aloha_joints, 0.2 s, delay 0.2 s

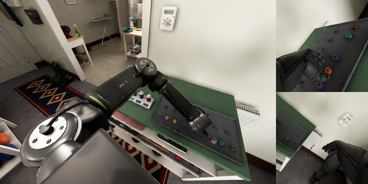R joints -65 76 93 125 87 -81 21, 375 -428 282, 0 0 -100, 100 0 0, 81, tips 13 -10 103, 18 89 104, 3 90 105, -11 90 102, -24 88 86. L joints 92 9 -115 101 45 -65 98, 487 -68 42, 0 0 -100, -98 22 0, 33, tips 12 -16 104, 20 -62 106, 6 -62 105, -8 -34 55, -18 -33 50. Torso joints 738. Base. Head 38 46. Camera 117 47 560, 55 43 -72, 61 -79 0
[1.599, 0.154, -2.013, 1.768, 0.790, -1.129, 1.714, 0.41, 0.012, -0.016, 0.104, 0.020, -0.062, 0.106, 0.006, -0.062, 0.105, -0.008, -0.034, 0.055, -0.018, -0.033, 0.050, -1.134, 1.321, 1.623, 2.182, 1.527, -1.418, 0.366, 1.00, 0.013, -0.010, 0.103, 0.018, 0.089, 0.104, 0.003, 0.090, 0.105, -0.011, 0.090, 0.102, -0.024, 0.088, 0.086, 0.738, 0.000, 0.000, 0.000, 0.660, 0.800]

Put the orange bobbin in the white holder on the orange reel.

[1.564, 0.149, -2.029, 1.748, 0.753, -1.117, 1.725, 0.40, 0.012, -0.017, 0.104, 0.020, -0.061, 0.106, 0.006, -0.062, 0.105, -0.008, -0.034, 0.055, -0.017, -0.033, 0.049, -1.134, 1.321, 1.623, 2.182, 1.527, -1.418, 0.366, 1.00, 0.013, -0.010, 0.103, 0.018, 0.089, 0.104, 0.003, 0.090, 0.105, -0.011, 0.090, 0.102, -0.024, 0.088, 0.086, 0.738, 0.000, 0.000, 0.000, 0.658, 0.800]
